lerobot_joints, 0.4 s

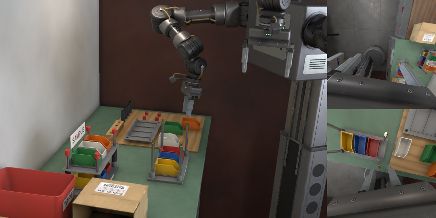R joints 85 29 -118 133 -71 -30 17, 362 -214 216, 12 -1 -99, -9 -100 0, 34. L joints 152 49 -133 125 -76 35 -155, 400 372 545, 0 0 -100, 76 -65 0, 110. Torso joints 918. Base. Camera 1140 1409 840, -36 -87 -33, -93 37 4
{"right_j1.pos": 85.4, "right_j2.pos": 28.8, "right_j3.pos": -118.4, "right_j4.pos": 133.1, "right_j5.pos": -71.2, "right_j6.pos": -30.0, "right_j7.pos": 17.0, "right_grip.pos": 31, "left_j1.pos": 151.8, "left_j2.pos": 49.0, "left_j3.pos": -133.5, "left_j4.pos": 124.8, "left_j5.pos": -76.0, "left_j6.pos": 34.6, "left_j7.pos": -155.3, "left_grip.pos": 100, "t1.pos": 918.1, "forward.pos": 0.0, "left.pos": 0.0, "turn_left.pos": 0.0}

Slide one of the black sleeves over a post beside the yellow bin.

{"right_j1.pos": 85.8, "right_j2.pos": 47.4, "right_j3.pos": -118.5, "right_j4.pos": 132.6, "right_j5.pos": -68.5, "right_j6.pos": -32.3, "right_j7.pos": 5.4, "right_grip.pos": 35, "left_j1.pos": 151.9, "left_j2.pos": 49.1, "left_j3.pos": -133.6, "left_j4.pos": 124.7, "left_j5.pos": -76.1, "left_j6.pos": 34.6, "left_j7.pos": -155.6, "left_grip.pos": 100, "t1.pos": 917.9, "forward.pos": 0.0, "left.pos": 0.0, "turn_left.pos": 0.0}
